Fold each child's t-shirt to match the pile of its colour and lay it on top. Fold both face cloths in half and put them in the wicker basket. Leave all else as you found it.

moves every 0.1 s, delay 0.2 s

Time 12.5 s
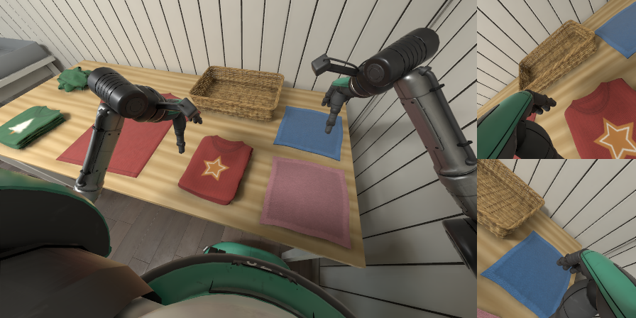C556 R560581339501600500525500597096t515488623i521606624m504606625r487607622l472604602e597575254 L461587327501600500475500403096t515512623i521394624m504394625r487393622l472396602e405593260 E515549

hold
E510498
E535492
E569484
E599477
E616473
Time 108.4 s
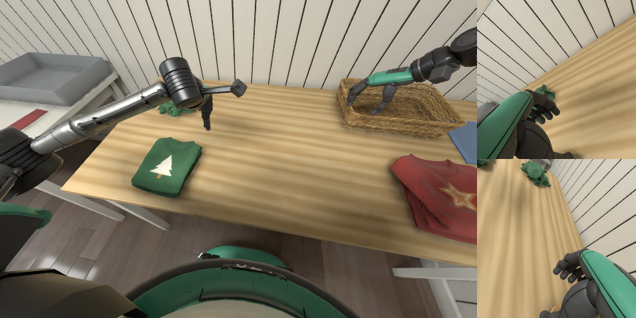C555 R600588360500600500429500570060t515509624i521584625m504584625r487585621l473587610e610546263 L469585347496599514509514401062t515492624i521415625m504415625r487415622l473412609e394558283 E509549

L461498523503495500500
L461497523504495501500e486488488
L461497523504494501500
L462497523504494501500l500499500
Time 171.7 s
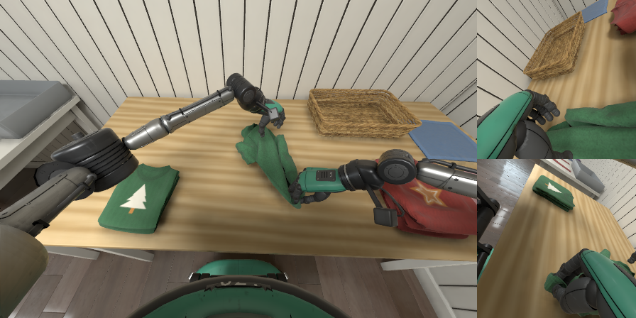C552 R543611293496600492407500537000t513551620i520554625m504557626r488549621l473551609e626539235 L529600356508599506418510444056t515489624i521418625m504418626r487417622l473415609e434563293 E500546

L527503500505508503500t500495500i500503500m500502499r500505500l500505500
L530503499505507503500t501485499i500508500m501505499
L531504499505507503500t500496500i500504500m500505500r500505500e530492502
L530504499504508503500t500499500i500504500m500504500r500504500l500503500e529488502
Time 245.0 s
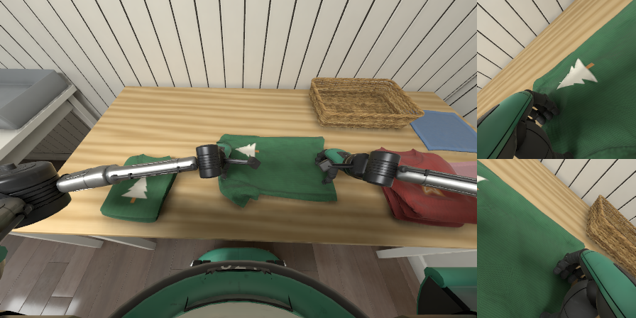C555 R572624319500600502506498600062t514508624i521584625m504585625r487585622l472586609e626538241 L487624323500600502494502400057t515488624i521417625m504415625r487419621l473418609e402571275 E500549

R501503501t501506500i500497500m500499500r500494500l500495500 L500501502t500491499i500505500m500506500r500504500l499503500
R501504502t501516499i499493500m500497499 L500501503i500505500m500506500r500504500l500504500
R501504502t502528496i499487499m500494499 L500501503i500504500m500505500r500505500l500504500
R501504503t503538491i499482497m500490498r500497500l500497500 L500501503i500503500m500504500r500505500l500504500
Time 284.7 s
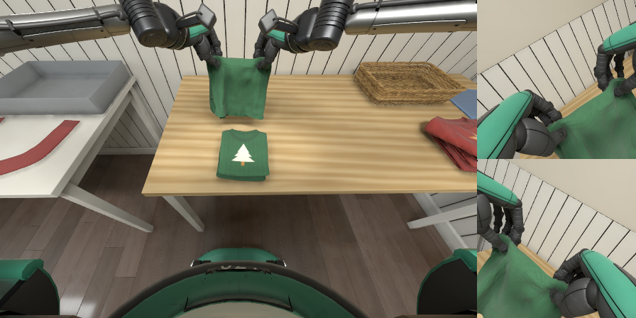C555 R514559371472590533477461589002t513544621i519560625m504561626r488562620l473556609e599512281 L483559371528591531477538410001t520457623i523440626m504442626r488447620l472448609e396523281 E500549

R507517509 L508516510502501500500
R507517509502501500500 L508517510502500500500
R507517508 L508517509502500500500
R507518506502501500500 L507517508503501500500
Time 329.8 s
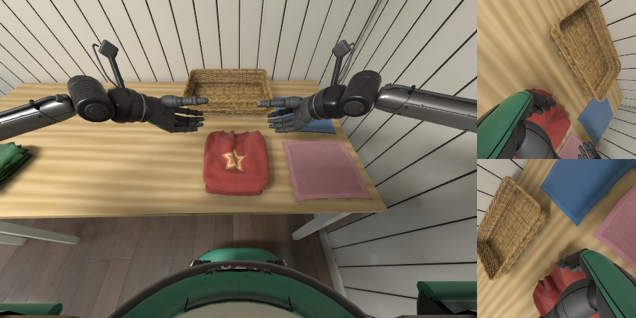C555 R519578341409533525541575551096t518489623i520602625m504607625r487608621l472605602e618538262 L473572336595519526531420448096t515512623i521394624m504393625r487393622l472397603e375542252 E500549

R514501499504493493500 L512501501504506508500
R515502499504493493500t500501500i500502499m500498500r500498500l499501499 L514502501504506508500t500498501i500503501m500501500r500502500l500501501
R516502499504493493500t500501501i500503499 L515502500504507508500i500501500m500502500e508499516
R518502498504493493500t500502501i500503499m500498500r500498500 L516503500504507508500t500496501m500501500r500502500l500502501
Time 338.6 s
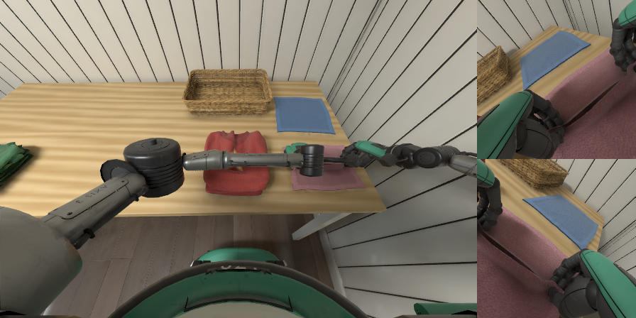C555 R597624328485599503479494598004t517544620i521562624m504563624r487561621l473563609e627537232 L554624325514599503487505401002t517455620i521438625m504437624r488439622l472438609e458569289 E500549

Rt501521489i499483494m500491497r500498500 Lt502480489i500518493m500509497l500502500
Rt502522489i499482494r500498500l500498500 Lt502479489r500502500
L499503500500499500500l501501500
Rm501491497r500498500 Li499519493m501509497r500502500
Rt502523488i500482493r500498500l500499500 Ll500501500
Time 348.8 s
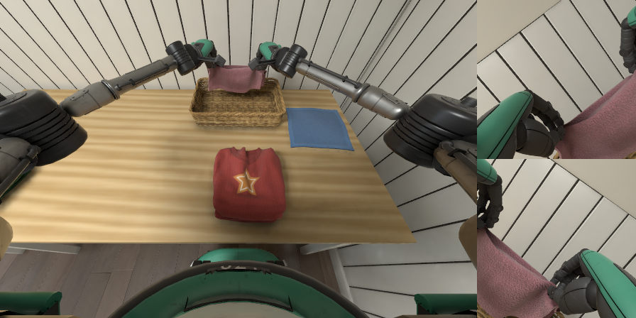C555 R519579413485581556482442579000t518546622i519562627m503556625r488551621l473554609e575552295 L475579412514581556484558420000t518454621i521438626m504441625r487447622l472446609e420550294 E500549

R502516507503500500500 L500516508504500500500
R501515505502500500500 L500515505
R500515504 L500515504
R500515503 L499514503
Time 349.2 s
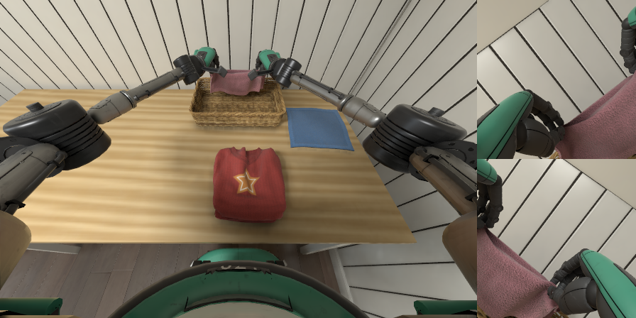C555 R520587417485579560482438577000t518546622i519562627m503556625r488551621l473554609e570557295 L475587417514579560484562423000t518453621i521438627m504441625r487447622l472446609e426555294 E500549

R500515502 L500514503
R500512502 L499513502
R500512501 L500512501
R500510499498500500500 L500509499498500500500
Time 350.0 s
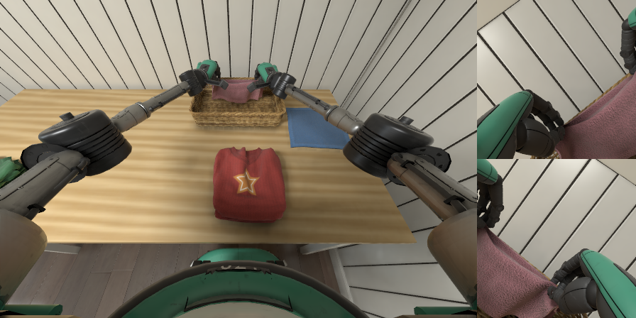C555 R520597418485580557483441579000t518546622i519562627m503556625r488551621l473554609e565559295 L475597418515580558484560421000t518454621i521438626m504441625r487447622l472446609e431558294 E500549

R500505489495500500500e512495499 L499506489495500500500e488494499
R500506489495500500500i501476490e511494500 L499505490496500500500
R500506490495500500500 L499506490495500500500
R500508490494500500500 L500508490494500500500
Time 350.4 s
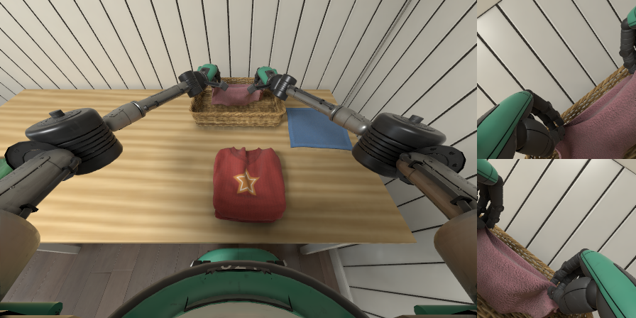C555 R520600414485584552483446582000t518545622i519562627m503556625r488551621l473554609e570558294 L475600414514584552484554417000t518454621i521438626m504441625r487447622l472446609e426556294 E500549

R500507491493500500500 L501508491493500500500
R500508491492500500500 L501509490492500500500
R500509490492500500500 L500508490492500500500
R500509490493500500500 L499509491493500500500
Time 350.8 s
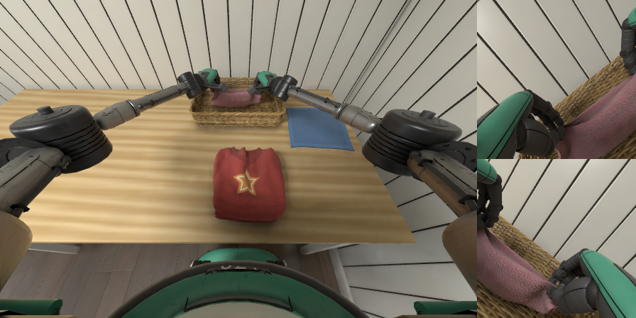C555 R520604410485588544483454587000t520545623i522561627m503555625r488551621l473554609e572556295 L475604409514589544484546413000t518454621i521438626m504442625r487447622l472446609e424554294 E500549

R500509491493500500500 L500509491493501500500i499523491
R500509492492500500500 L500509491492500500500
R500509492492500499500 L500509492492500500500
R500509492493500499500 L500509492493500500500
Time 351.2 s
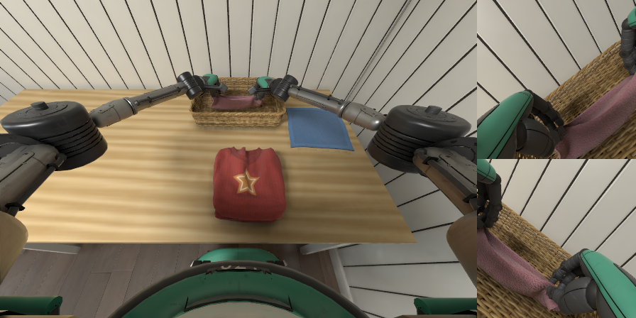C555 R520608405485593534483464592000t520545623i522561626m503555625r488551621l473554609e573554295 L475608405514593534484536408000t518454621i520438626m504442625r487447622l472446609e423553294 E500549

R500508492494500500500t500528484 L500509492494500500500e501496501
R500508492494500500500 L500509492494500500500
R500509492494500500500 L500508492494500500500
R500510492494500500500 L500509493494500500500
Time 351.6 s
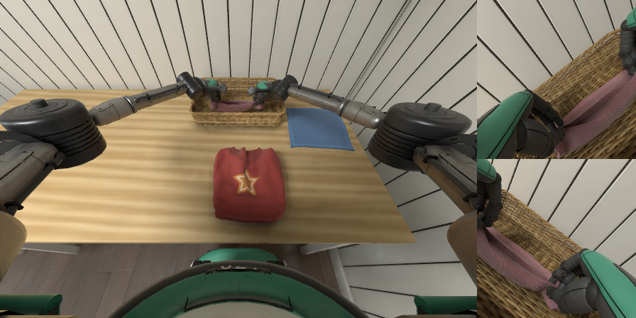C555 R520613402485596524483473595000t520545623i522561626m503554624r488551621l473554609e572554295 L475613401514596524484526405000t518454621i520438626m504442625r487447622l472446609e424552295 E500549

R500509493494500500500 L500509494494500500500
R501508494493500500500 L500508494494500500500
R501508495493500500500 L500508494494500500500
R500506496494500500500 L500506495494500500500
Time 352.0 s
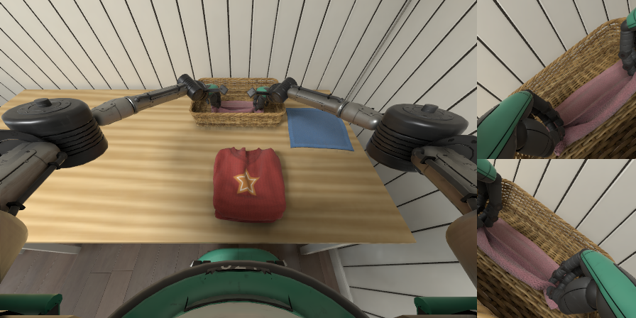C555 R520617398485598515483482597000t520545623i522560626m503554624r488551621l473554609e571555295 L475617398515598516484518403000t518454621i520438626m504442625r487447622l472446609e425552295 E500549

R500505496495500500500 L500505496494500500500
R500503497496500500500 L500502498496500500500
hold
hold
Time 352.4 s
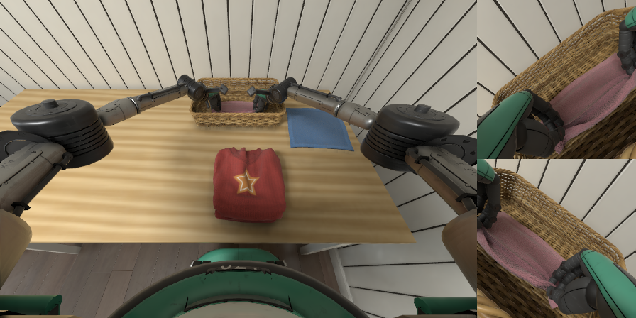C555 R520619396485599507483490598000t520545623i522560626m503554624r488551621l473554609e569555296 L475620396515599507484509402000t518454621i520438626m504442625r487447622l472446609e427553295 E500549

hold
R500499499 L500497499499500500500
R500496498498500500500 L500494498498500500500
R500494497497500500500 L500492498498500500500
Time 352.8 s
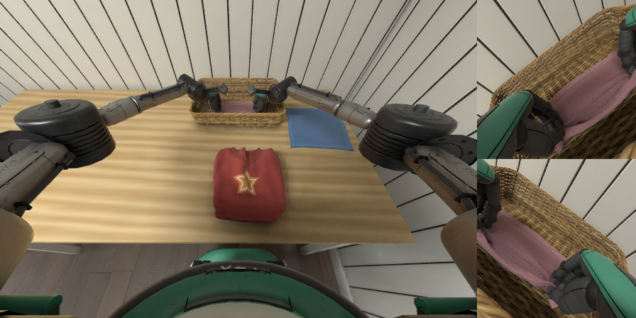C555 R520619396485599506483491598000t520545623i522560626m503554624r488551621l473554609e569555296 L475619396515599506484508402000t518454621i520438626m504442625r487447622l472446609e427553295 E500549

R501493498 L500493498498500500500t502475487
R501495499499500500500t499520490i498482493m501496498r500502500l499501500 L500495499t500483492i500519493m500507497r500499500l500499500
R500497499t497504498i499491497m501501500r500505500l499505500 L499497499t498499499i501509497m500502499r500495500l500495500
R500498499t496490501i499499499m500506501r500508500l500508500 L499498499t497511503i501503499m500498500r500492500l500493500
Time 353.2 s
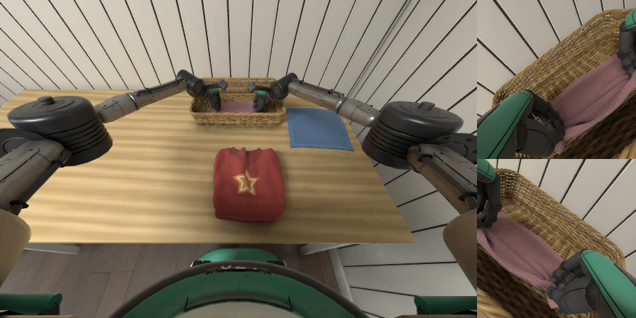C555 R520617395485599503483494598000t520545623i522560626m504554624r488551621l473554609e570554296 L475617395515599503484506401000t518454622i520438626m504442625r487447622l472445609e426552296 E500549

R500498499t495491502i499497499m500504501r500506500l500506500 L499498499t497512503m500499500r500494500
R500498499t495486501i499503499m500508500r500508500l500508500 L500498499t497515502i500497499m500494500r500493500l500493500
Rt498491501m500505500 Lt499508501i500496500m500496500
Rt500495500i500504500 Lt500503500r500497500
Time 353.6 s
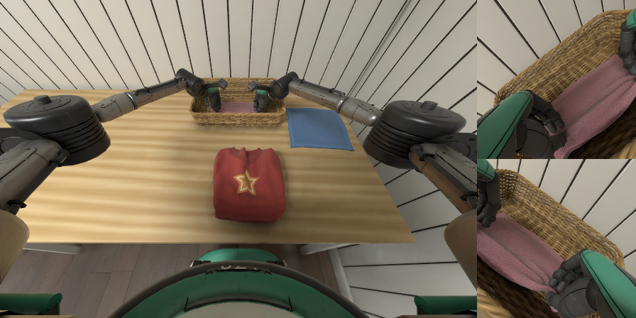C555 R520616395485599503483494598010t515534624i521559625m504560625r488560621l472562609e570553296 L475616395515599503484506401012t515467625i521441625m504440625r487439622l472438609e425551295 E500549

Ri500503500r500502500l500502500 Lt500501500i500497500m500499500r500498500l500498500
R500499499t501498500i500504500m500503500r500503500l500503500 L500499499t500502500i500496500m500497500r500497500l500497500
hold
hold
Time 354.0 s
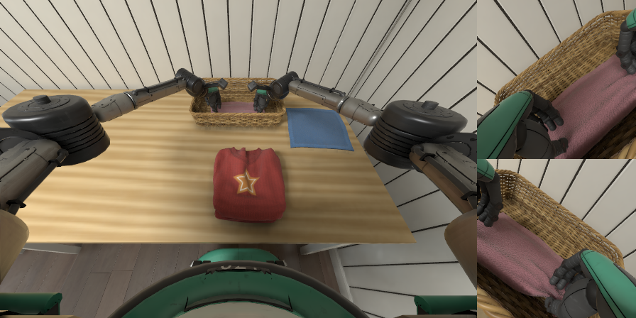C555 R520616395485599503483494598020t515529624i521564625m504564625r487565621l472567609e571553296 L475616394515599503484506401020t515471625i521436625m504436625r487435622l472433609e425551295 E500549

Rt500497500i500502500m500503500r500503500l501503500 Lt500502500i500499500m500498500r500498500l501498500
Rt500497500i500503500m500503500r500503500l501503500 Lt500503500i500497500m500497500r500497500l501496500
Rl500503500 L501499499
R500499499 Ll500498500
Rt500497500i500502500m500502500r500503500l500503500 Lt501502500i500499500m500498500r500499500l500499500
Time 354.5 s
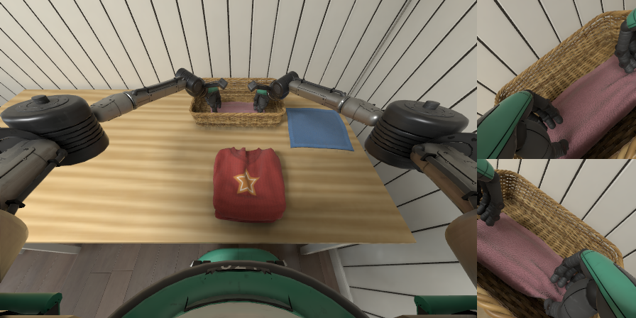C555 R520616394485599503483494598028t515526624i521568625m504568625r487569621l473571609e571553296 L475616394515599503484506401027t515474625i521432625m504432625r487431622l473429609e425551295 E500549

R500498500t500496500i500503500m500503500r500503500l500503500 L500499500t501504500i500497500m500497500r500497500l500497500
R500498500t500497500 L500498500t500502500i500498500m500498500r500498500l500498500
R499495500501500500500t500496500i500504500m500504500r500503500l500503500 L500495500501500500500t500504500i500496500m500496500r500496500l500496500
R500492499502500500500 L500492499502500500500t500502500i500498500m500498500r500498500l500498500
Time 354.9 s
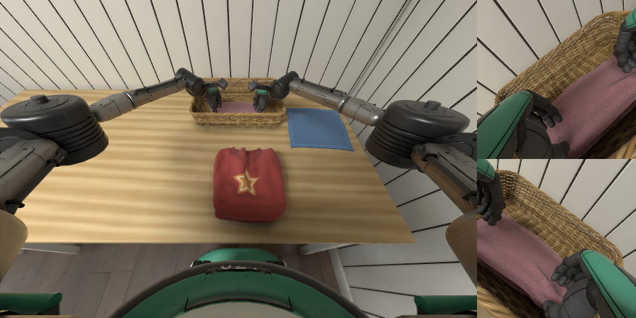C555 R520616394485599503483494598034t515522624i521571625m504571625r487572621l472574609e571553296 L475616394515599503484506401033t515477625i521429625m504429625r487429622l473427609e425551295 E500549

R500487499502500500500t500496500i500504500m500504500r500504500l500504500e508491500 L500487499502500500500t500505500i500496500m500495500r500495500l500496500
R501483500502500500500i500502500 L499483500502500500500t500502500i500499500m500499500r500498500l500498500
R500480500502500500500t500496500i500504500m500504500r500504500l500504500 L500480500502500500500t500505500i500495500m500496500r500495500l500495500e492488500
R500480500502500500500i500502500m500502500l500502500 L500479500502500500500t500502500i500498500m500499500r500499500l500498500
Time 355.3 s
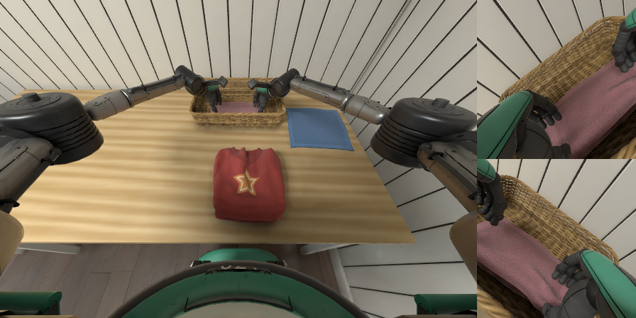C555 R520611394485599506483492598042t515519624i521575625m504575625r487575621l472578609e574550296 L475611394515599506484508402040t515481625i521426625m504425625r487425622l473423609e422549295 E500549

R500480500503500500500t500496500i500504500m500504500r500504500l500504500 L500481499502500500500t500505500i500495500m500495500r500495500l500495500
R500481499503500500500 L500482499502500500500r500497500l500497500
R501482498503500500500 L500482498503500500500
R500482497503500500500 L500482497504500500500
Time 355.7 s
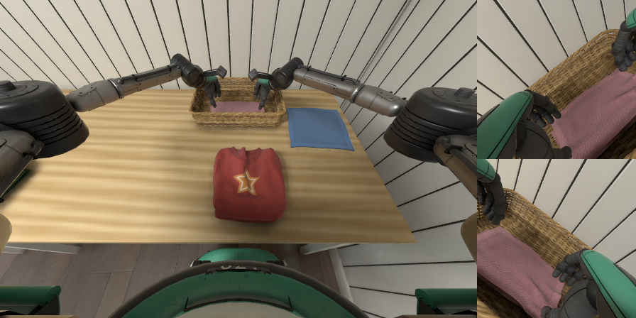C555 R520603394485598510483488598050t515515624i521579625m504579625r487579621l472582609e578547295 L475603394515599509484511402048t515485625i521422625m504422625r487421622l473418609e418544295 E500549

R500483495503500500500 L499484494504500500500
R501483493503499500500 L499483493503500500500
R501483492504500500500 L499483492503500500500
R501484491504500500500e513491495 L500484491504500500500
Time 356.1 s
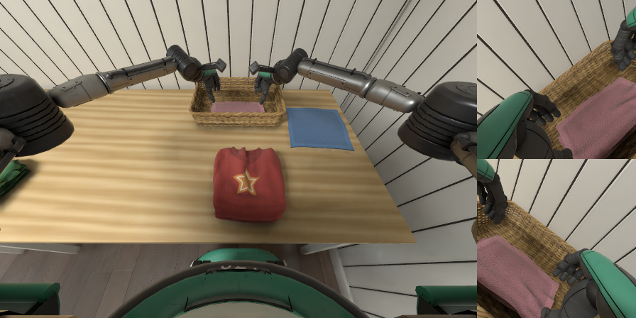C555 R520596393485598514483483597052t515514624i521580625m504580625r487580621l472583609e582544294 L475596393514598515484517403052t515486625i521420625m504420625r487420622l473417609e413542293 E500549

R501486491503500500500 L499486491504500500500
R501487491503500500500 L499487491503501500500
R500489492504500500500 L500490492503500500500
R501491494503500500500 L500492494503500500500
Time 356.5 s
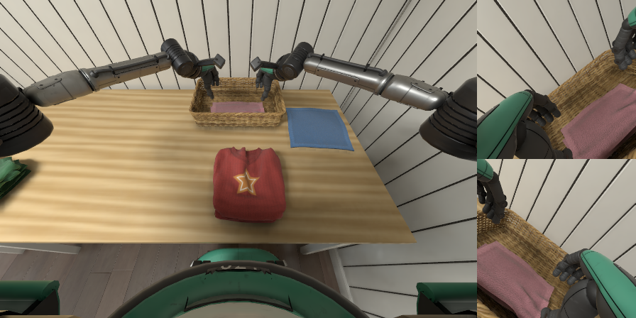C555 R521589390485597520483478596052t515514624i521580625m504580625r487580621l472583609e588541292 L475589389514597520484522404052t515486625i521420625m504420625r487420622l473417609e408540291 E500549

R500495497502499500500 L500495497502500500500
hold
R500500500500500500500
hold
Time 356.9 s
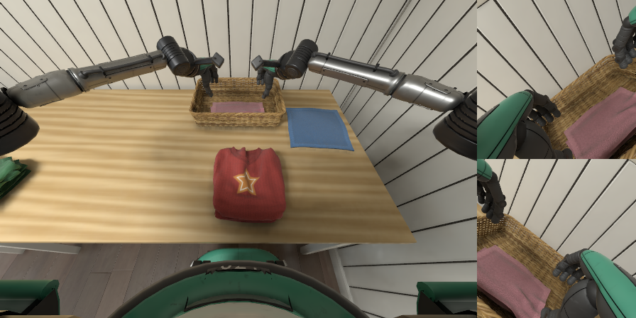C555 R521586388485596524483474595052t515514624i521580625m504580625r487580621l472583609e590541290 L474586388514596524484526405052t515486625i521420625m504420625r487420622l473417609e406539289 E500549

Li500499500
Lt516493500i500489500m500495501r500499500
Lt543471493i502471495m500480502r500488500l499496499
Lt553448477i504452484m500457497r498467497l495485496
Lt536433460i505452475m501441482r496449485l492476490
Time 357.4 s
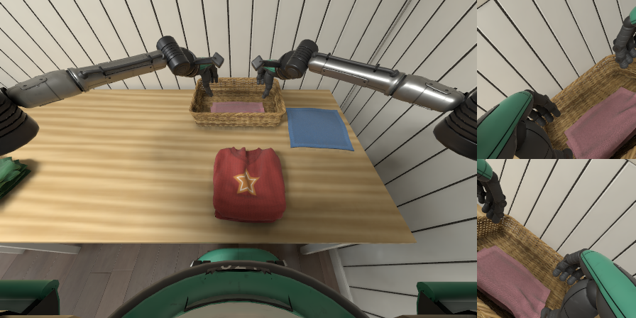C555 R521586388485596524483474595052t515514624i521580625m504580625r487580621l472583609e590541290 L475586388514596524484526405053t524483625i522413626m504417626r487419622l473417609e406539289 E500549

Lt502436455i503471481m501455480r496455480l490471483
Lt486458469i501488490r498475485l493476482
Lt486482487i500494494m500490491r499490492
Lt491495499i500496495m500493493r499493493l498493493
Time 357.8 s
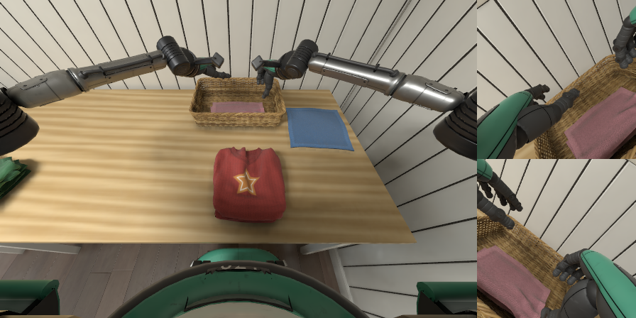C555 R521586388485596524483474595052t515514624i521580625m504580625r487580621l472583609e590541290 L475586388514596523484526405034t569408581i526362603m504355610r483365606l463388596e406539289 E500549

Rt501500500i500501500 Lt495498501l499497497
Rt516505501i501511500m500504501r500501500 Li500498497
Rt542528493i502527496m500520502r499512501l499503500 Lt498499500i501497497
Rt553551477i504548483m500543497r498535496l496512497 Lt501500500l500500499
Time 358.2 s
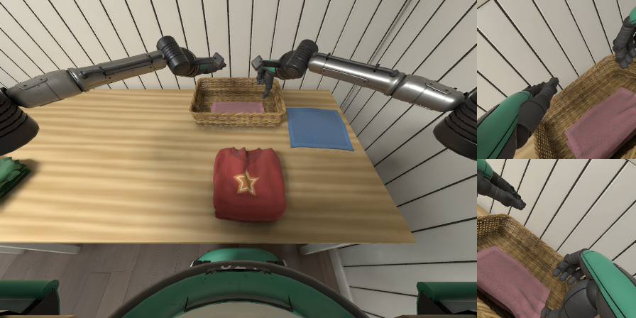C555 R521586388485596524483474595052t516514624i521581625m504581625r487580621l472583609e590541290 L475586387514596524484526405029t557397575i526359600m505347602r482356598l460377586e406539289 E500549

Rt536567461i505546477m501559482r496553484l491527488
Rt504564455m501545480r496545480l491529483 Li500499498
Rt483544470i502511491r498523485l492526480 Lt499499499
Rt488519486i501508492m500510491r499510491l496514488 Li500501500
